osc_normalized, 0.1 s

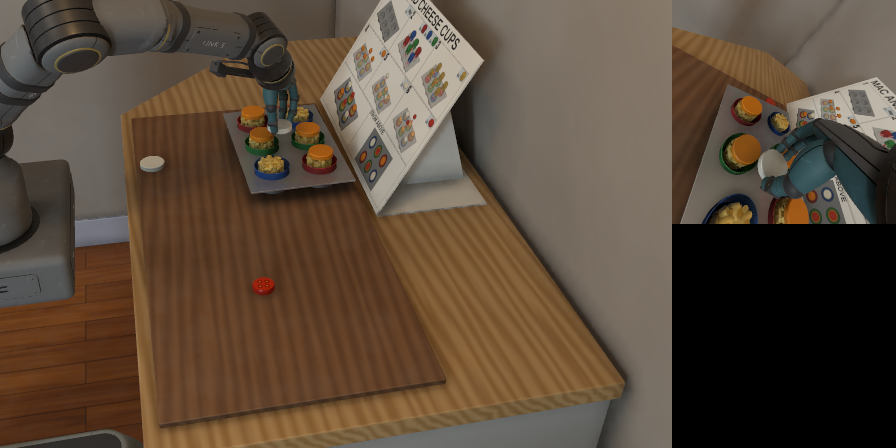R 529 141 99, -1 0 -100, 55 83 0, 34, tips 13 15 105, 18 61 105, 3 61 105. Base. Camera 286 -1123 788, 22 79 -57, 97 -25 3

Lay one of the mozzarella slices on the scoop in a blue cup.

[0.054, 0.112, 0.000, 0.003, -0.001, 0.017, 0.53, 0.000, 0.000, 0.000, 0.000, 0.000, 0.000, 0.000, 0.000, 0.000, 0.000, 0.000, 0.000]
